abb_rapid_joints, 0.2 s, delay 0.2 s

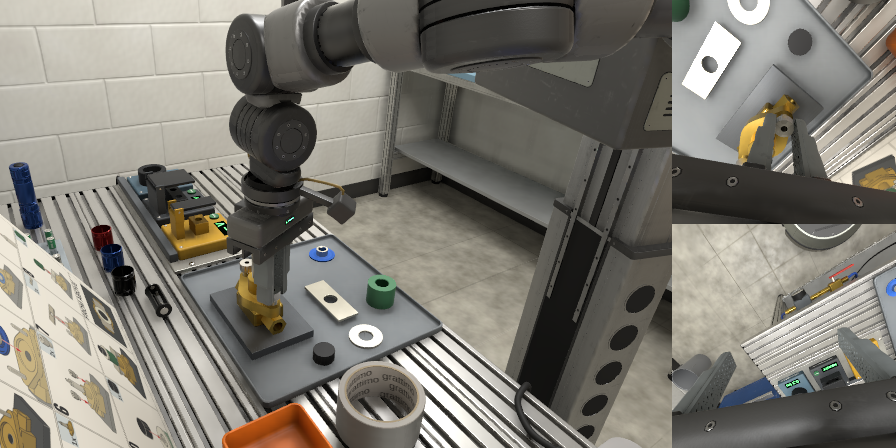R joints -38 139 37 130 -56 20 167, 412 -330 1129, 0 0 -100, 0 100 0, 110. L joints 92 14 -111 83 -70 4 114, 560 131 940, 0 0 -100, 72 69 0, 18. Torso joints 817. Base. Camera 656 652 1325, -28 -83 -48, -96 29 6
T_ROB_R: MoveAbsJ [-38.0,138.7,36.8,130.1,-56.4,19.6,166.9], vmax, fine, tool0;
T_ROB_R: g_MoveTo 110.0;
T_ROB_L: MoveAbsJ [91.9,13.8,-111.0,83.2,-69.6,4.1,113.8], vmax, fine, tool0;
T_ROB_L: g_MoveTo 18.4;
Set_torso [817.1];
Set_base [0.0,0.0,0.0];

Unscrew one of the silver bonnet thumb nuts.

T_ROB_L: MoveAbsJ [90.9,14.1,-109.0,82.8,-71.3,3.1,135.4], vmax, fine, tool0;
T_ROB_L: g_MoveTo 33.4;
Set_base [0.2,0.0,0.0];
